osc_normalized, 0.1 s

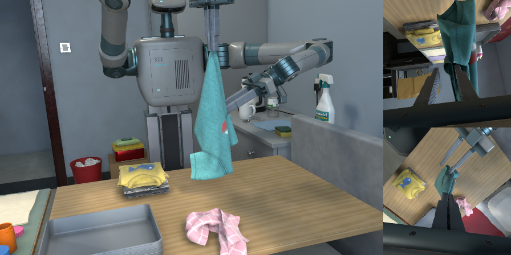R 634 48 467, 0 0 -100, 77 64 0, 2. L 585 91 270, 11 -90 -42, 99 12 0, 36. Base. Camera 1679 -246 478, -95 20 -23, 21 98 -5

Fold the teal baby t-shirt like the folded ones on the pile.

[0.000, 0.000, 0.000, 0.000, 0.000, 0.000, 0.91, 0.000, -0.009, -0.005, 0.000, 0.000, 0.000, 0.44, 0.000, 0.000, 0.000]
